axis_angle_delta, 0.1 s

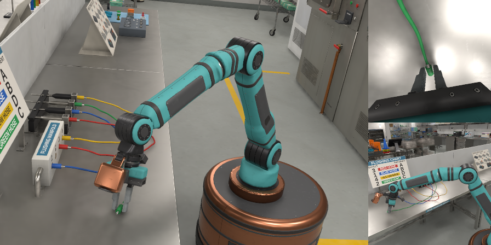R 870 454 15, 22 30 -93, -80 60 0, 20. Camera 1182 1434 785, -40 -81 -43, -91 39 10

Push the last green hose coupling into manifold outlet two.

position: 0.0 0.0 0.0; gripper: 0.0
